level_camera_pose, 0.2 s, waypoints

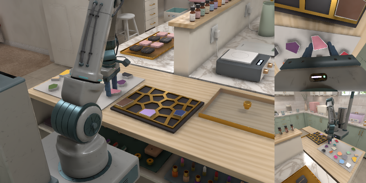R -144 583 1107, 0 100 0, -37 0 -93, 51. Camera 609, -3 47 88, 100 5 0
R464646527500600500463500407051

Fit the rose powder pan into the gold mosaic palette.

R464646527500600500463500407041
